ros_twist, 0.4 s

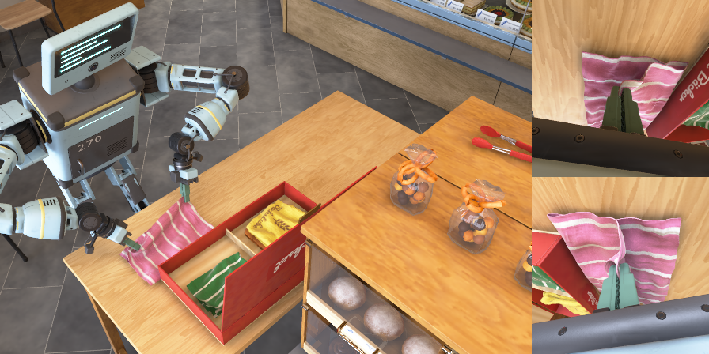R 466 -132 70, 27 45 -85, -93 -12 -36, 2. L 416 116 84, 28 -26 -92, 96 4 28, 2. Base. Camera 1583 -533 1433, -54 48 -69, 68 73 -2

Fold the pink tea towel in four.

right_twist: {linear: {x: -0.042, y: 0.000, z: -0.056}, angular: {x: 0.00, y: -0.09, z: -0.02}}
right_gripper: {position: 0.000}
left_twist: {linear: {x: -0.048, y: -0.002, z: -0.065}, angular: {x: -0.01, y: -0.10, z: 0.02}}
left_gripper: {position: 0.000}
cmd_vel: {linear: {x: 0.000, y: 0.000}, angular: {z: 0.000}}
